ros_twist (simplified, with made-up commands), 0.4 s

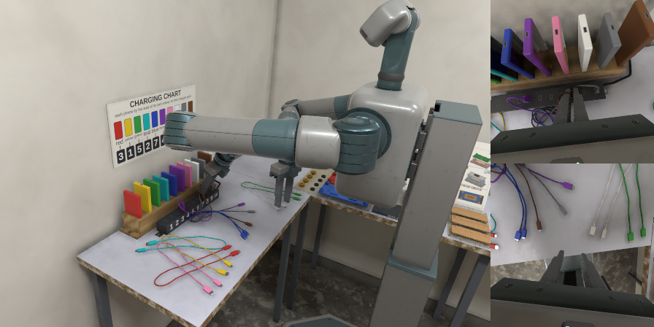R 343 -74 90, 0 -1 -100, -28 -96 0, 42. L 659 1 73, 48 0 -88, 0 -100 1, 7. Base. Camera -51 961 733, 44 -80 -41, -86 -50 6

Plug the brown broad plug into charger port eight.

right_twist: {linear: {x: 0.000, y: 0.000, z: 0.000}, angular: {x: 0.00, y: 0.00, z: 0.00}}
right_gripper: {position: 0.042}
left_twist: {linear: {x: -0.006, y: 0.002, z: -0.002}, angular: {x: 0.00, y: 0.08, z: 0.00}}
left_gripper: {position: 0.000}
cmd_vel: {linear: {x: 0.000, y: 0.000}, angular: {z: 0.000}}
